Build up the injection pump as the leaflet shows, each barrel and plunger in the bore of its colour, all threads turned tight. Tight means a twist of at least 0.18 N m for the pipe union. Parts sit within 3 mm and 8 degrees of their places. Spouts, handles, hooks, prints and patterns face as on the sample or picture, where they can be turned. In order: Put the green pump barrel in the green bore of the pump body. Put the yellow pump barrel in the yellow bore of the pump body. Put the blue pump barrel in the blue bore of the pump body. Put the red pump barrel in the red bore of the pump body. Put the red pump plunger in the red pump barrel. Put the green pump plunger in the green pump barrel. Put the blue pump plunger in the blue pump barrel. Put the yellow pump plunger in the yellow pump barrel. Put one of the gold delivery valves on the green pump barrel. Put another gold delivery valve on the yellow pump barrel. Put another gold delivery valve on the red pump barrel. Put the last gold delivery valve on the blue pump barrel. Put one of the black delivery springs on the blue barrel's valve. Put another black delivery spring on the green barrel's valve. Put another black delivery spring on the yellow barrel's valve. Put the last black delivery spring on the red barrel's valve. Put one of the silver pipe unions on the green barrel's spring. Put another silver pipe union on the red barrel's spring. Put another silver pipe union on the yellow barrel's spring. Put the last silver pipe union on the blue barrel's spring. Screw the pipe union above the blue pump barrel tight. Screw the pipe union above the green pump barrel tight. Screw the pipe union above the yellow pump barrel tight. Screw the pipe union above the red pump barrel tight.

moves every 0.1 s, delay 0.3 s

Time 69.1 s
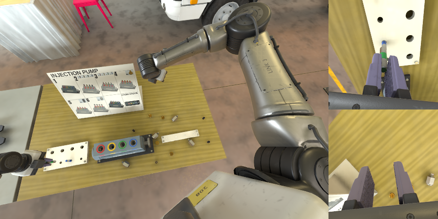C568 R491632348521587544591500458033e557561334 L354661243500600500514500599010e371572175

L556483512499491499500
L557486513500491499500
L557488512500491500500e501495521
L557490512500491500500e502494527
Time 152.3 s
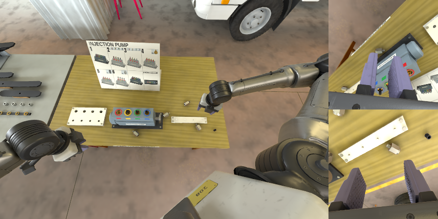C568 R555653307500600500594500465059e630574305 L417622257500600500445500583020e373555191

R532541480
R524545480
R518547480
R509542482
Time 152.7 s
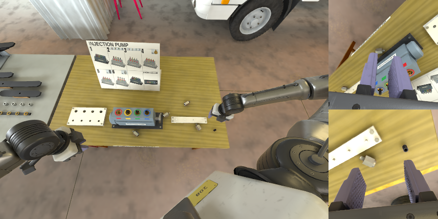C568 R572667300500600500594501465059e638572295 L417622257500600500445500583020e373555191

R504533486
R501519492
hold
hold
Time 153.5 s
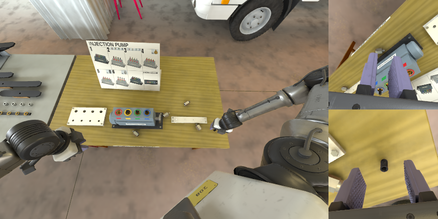C568 R580690290500600501594501465059e631581302 L417622257500600500445500583020e373555191

R500519498499500499460
R499519498500500500460
R499512498500500500500
R501506499500500500460
R500502500500500500460
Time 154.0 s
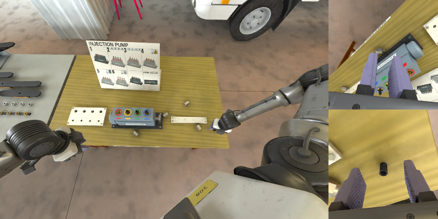C568 R580693290500600500594499465059e629584304 L417622257500600500445500583020e373555191

R500500500500500500463
hold
hold
hold
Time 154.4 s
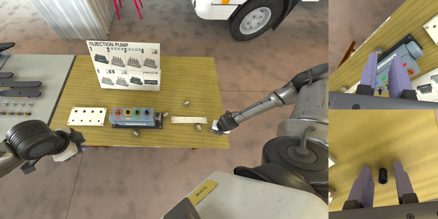C568 R580697289500600500594500465028e627586305 L417622257500600500445500583020e373555191

hold
R500493500
R499484501
R495468501
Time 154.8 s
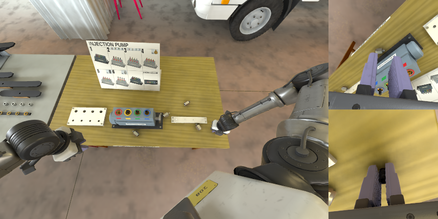C568 R580697289500600500594500465011e627586305 L417622257500600500445500583020e373555191

R489455502
R479450503
R470453503
R461459504
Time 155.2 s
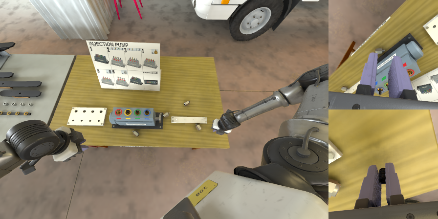C568 R580693289501600500594499465011e631582303 L417622257500600500445500583020e373555191

R456464505
R452470506
R450474506
R448477506
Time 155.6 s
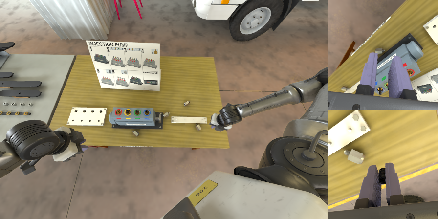C568 R568671290500600500594500465011e633577301 L417622257500600500445500583020e373555191

R447480506
R446483506
R445484507e447507532
R445486507e444505528
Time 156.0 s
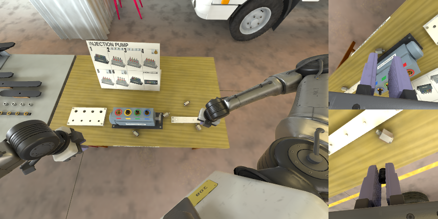C568 R548660293501600500594499465011e621582312 L417622257500600500445500583020e373555191

R445488507e445504524
R444490506e443505519
R444491506e444501516
R444492506e447501512
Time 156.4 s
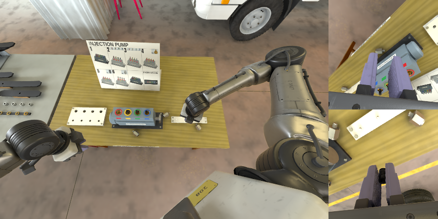C568 R529654295501600500594499465011e599586325 L417622257500600500445500583020e373555191

R445493507
R444494507500500501500
R444495506
R444496506
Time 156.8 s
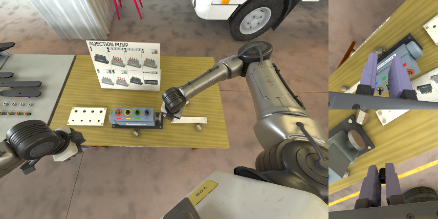C568 R503649298501600500594499465011e576587331 L417622257500600500445500583020e373555191

R444498506
R444499507
R444500507
R444501507
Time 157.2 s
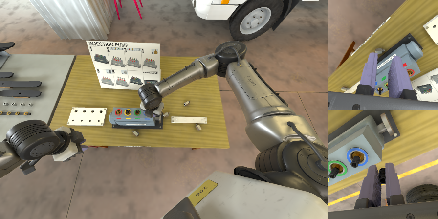C568 R483647301500600500594500465011e555588332 L417622257500600500445500583020e373555191

R443503507e451499484
R444505507
R446508507
R456512506
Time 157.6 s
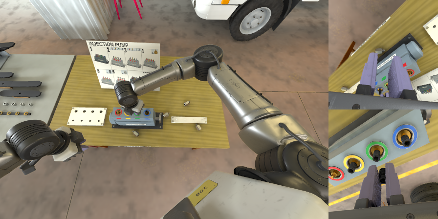C568 R457647304500600499594499465011e534589328 L417622257500600500445500583020e373555191

R468515504
R484511503
R495505502
hold
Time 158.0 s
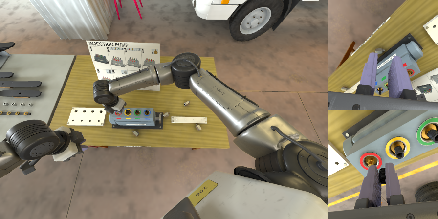C568 R435650306500600499594499465011e515590319 L417622257500600500445500583020e374555191

hold
R501504501
R502507501
R502509501
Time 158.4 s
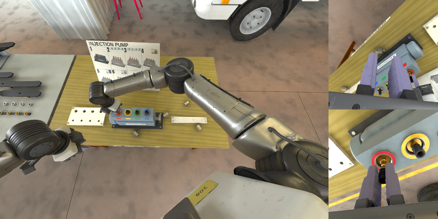C568 R431653307500600500594500465011e511591316 L417622257500600500445500583020e373555191

R501508501
R500508500
R500507500
R500505500
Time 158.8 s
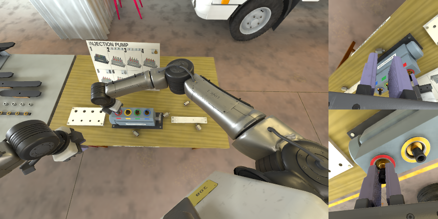C568 R432655307500600500594500465011e511593316 L417622257500600500445500583020e373555191

hold
hold
hold
R501501500500500500510
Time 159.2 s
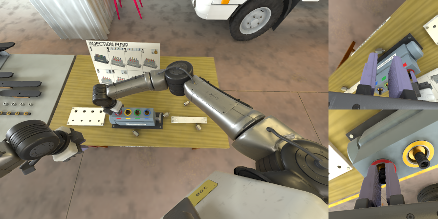C568 R431657307500600500594500465011e511594315 L417622257500600500445500583020e373555191

R501501500500500500509
hold
hold
hold
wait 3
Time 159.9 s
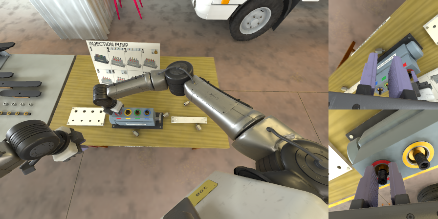C568 R432658307500600500594500465021e511594315 L417622257500600500445500583020e373555191

hold
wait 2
R499492500500500500540
R501484503
R507479519499503501500
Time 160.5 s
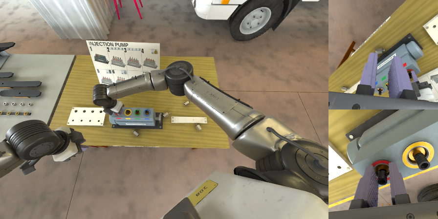C568 R432658307500600500594500465020e511594315 L417622257500600500445500583020e373555191

R517481537497506501500e522488517
R531485544496508501500e535490522
R541489539496508502500e545494524
R548494532496508502500e552497523
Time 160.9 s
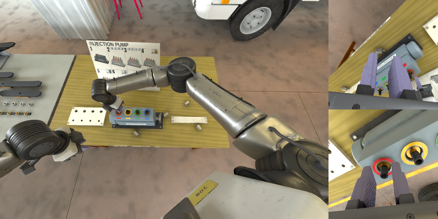C568 R433651312499600499593500463031e513592317 L417622257500600500445500583020e374555191

R551497528496508502500e555500519
R553499525496508502500e556499516
R553502523496508502500
R555504521496508502500
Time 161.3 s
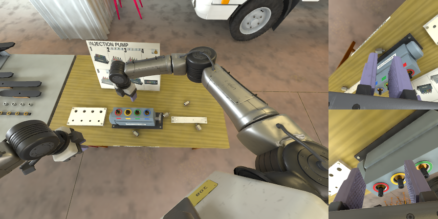C568 R448648326496600494589500454060e530589327 L417622257500600500445500583020e373555191

R555505520496508502500
R555507518496508503500
R555509517496508503500
R555511515496508503500e554498494
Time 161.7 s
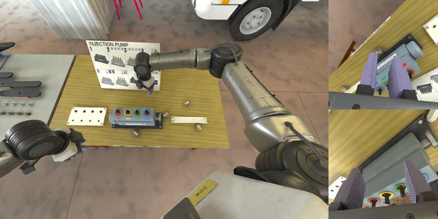C568 R470648335492599489583500444060e554589332 L417622257500600500445500583020e373555191

R555513513496507502500
R555515511497507502500
R555518509497508503500
R554522506497508503500
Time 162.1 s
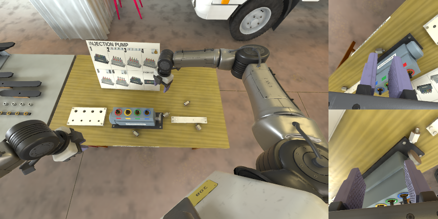C568 R492651342486598485576501435060e577589331 L417622257500600500445500583020e373555191

R552526504497508503500
R549530500497508503500
R546534496497508504500
R539540491497508504500
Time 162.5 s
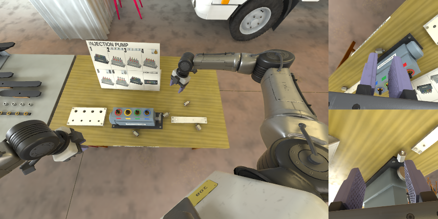C568 R518660346480596482567500426060e596590325 L417622257500600500445500583020e373555191

R531544487498508503500e516507488
R520541484498508503500e508509492
R511533485498507503500e504509494
R505519491498505502500
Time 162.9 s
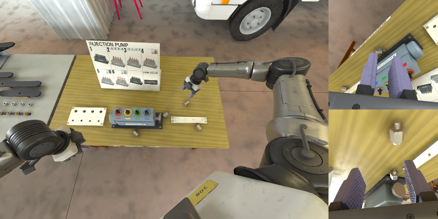C568 R534672345474595481559500419060e609591318 L417622257500600500445500583020e373555191

hold
hold
hold
hold
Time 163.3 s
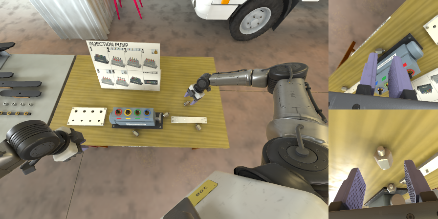C568 R540687339468593481551500414060e612595315 L417622257500600500445500583020e373555191

hold
R498511498501497501485
R496522496501495501500
R495527494500496500500
R496523496
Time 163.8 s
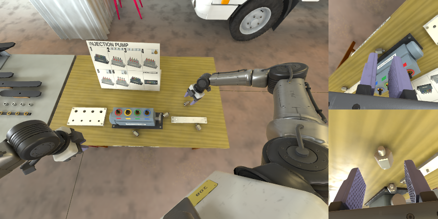C568 R540686339468593481551500414060e612595315 L417622257500600500445500583020e373555191

R498513499
R500505500
hold
hold
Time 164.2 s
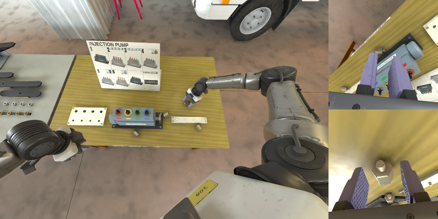C568 R538696338468593480555500416045e607601316 L417622257500600500445500583020e373555191

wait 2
R500500500500500500460
R500500500500500500460
R500500500500500500460
R500500500500500500460
hold
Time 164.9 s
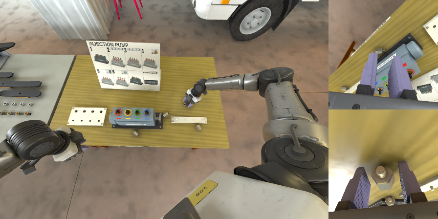C568 R538697338468593480555500416045e607601316 L417622257500600500445500583020e373555191

hold
hold
hold
hold
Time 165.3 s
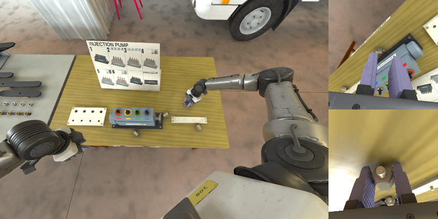C568 R538697338468593480555500416029e607601316 L417622257500600500445500583020e373555191

hold
R500493500
R500484500501500499500
R499470501504498494500
R497460500507496489500
R491456497510495486500
R486457495511495485500
R480461492511495485500e485488513
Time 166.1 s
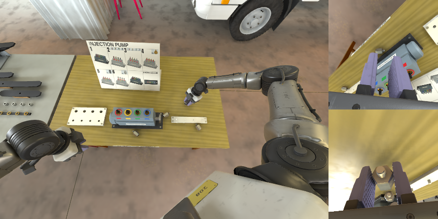C568 R538691338472594482556501417029e609598316 L417622257500600500445500583020e373555191

R475463491511495486500
R471467489511495486500
R468471487511495486500
R465475486512495486500
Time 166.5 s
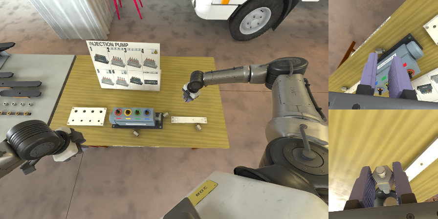C568 R534675336490599493561501420029e607591319 L417622257500600500445500583020e373556191

R464477486512496486500
R463479486512496486500
R462481485512495487500
R461483484513495487500e435498509
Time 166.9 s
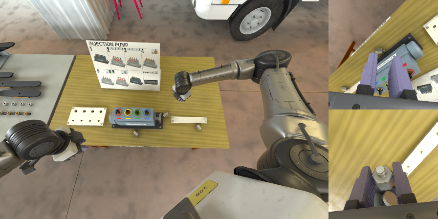C568 R520661331512599512567501426029e593591326 L417622257500600500445500583020e373555191

R460485484513495487500e428486507
R459487484513495487500e422475503
R458488484513495488500e420467497
R458490484514495488500e417466488
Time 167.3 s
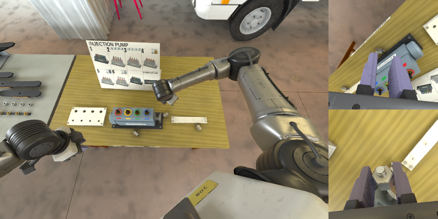C568 R505653325529591530572500430029e569592331 L417622257500600500445500583020e373555191

R459491484514495488500e418466479
R458492483514495489500e421469470
R457493484514495489500e424474461
R457495483514496489500e433490457
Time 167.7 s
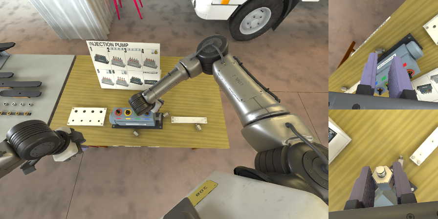C568 R488648318541577549577500436029e536580330 L417622257500600500445500583020e373555191

R459498483515496490500e445504457
R466502486515495490500
R474504490514494490500
R485503495509496494500
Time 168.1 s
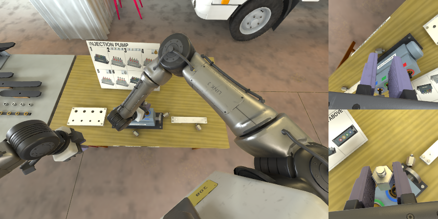C568 R473646313548560564580500440029e505571315 L417622257500600500445500583020e373555191

hold
R500500501
hold
hold
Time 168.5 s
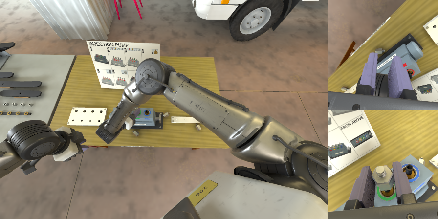C568 R459647307550538578584500446029e491576302 L417622257500600500445500583020e374555191

R500503500
R500505501
R500507501
R500507500
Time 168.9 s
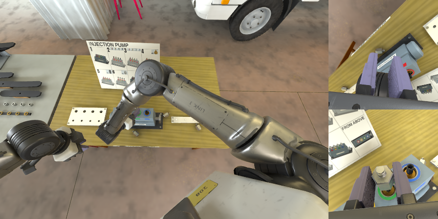C568 R459647307550538578584500446029e491576302 L417622257500600500445500583020e373556191

R500508500
R500508500
R500506500
hold
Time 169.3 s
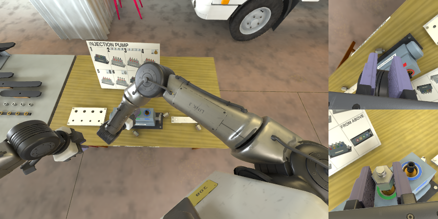C568 R459649308550538578584500446029e491578301 L417622257500600500445500583020e373556191

hold
hold
R500504500
R500508500
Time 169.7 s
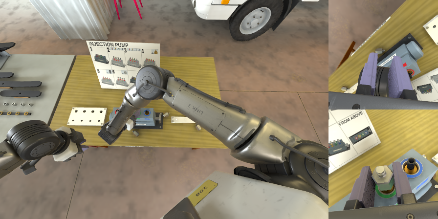C568 R459652308550538578584500446029e490580301 L417622257500600500445500583020e373556191

R500509500
R500506500
hold
R501502501
hold
